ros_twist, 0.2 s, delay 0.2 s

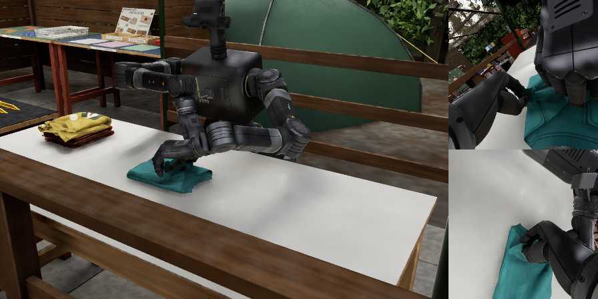R 496 175 58, 1 -25 -97, 34 91 -23, 0, tips 12 53 119, 22 52 124, 3 58 126, -12 50 122, -28 52 109. L 625 177 57, 0 -42 -91, -34 85 -40, 0, tips 17 -47 120, 20 -62 126, 4 -59 125, -13 -53 121, -28 -55 109. Base. Camera 1557 983 600, -78 -51 -36, -55 84 1

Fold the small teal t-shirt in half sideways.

right_twist: {linear: {x: -0.002, y: 0.025, z: -0.028}, angular: {x: 0.04, y: 0.04, z: -0.04}}
right_gripper: {position: 0.000}
right_thumb: {thumb_x: 0.000, thumb_y: 0.000, thumb_z: 0.000}
right_index: {index_x: 0.000, index_y: 0.000, index_z: 0.000}
right_middle: {middle_x: 0.000, middle_y: 0.000, middle_z: 0.000}
right_ring: {ring_x: 0.000, ring_y: 0.000, ring_z: 0.000}
right_little: {little_x: 0.000, little_y: 0.000, little_z: 0.000}
left_twist: {linear: {x: 0.004, y: 0.028, z: -0.024}, angular: {x: 0.00, y: 0.00, z: 0.00}}
left_gripper: {position: 0.000}
left_thumb: {thumb_x: 0.000, thumb_y: 0.000, thumb_z: 0.000}
left_index: {index_x: 0.000, index_y: 0.000, index_z: 0.000}
left_middle: {middle_x: 0.000, middle_y: 0.000, middle_z: 0.000}
left_ring: {ring_x: 0.000, ring_y: 0.000, ring_z: 0.000}
left_little: {little_x: 0.000, little_y: 0.000, little_z: 0.000}
cmd_vel: {linear: {x: 0.000, y: 0.000}, angular: {z: 0.00}}
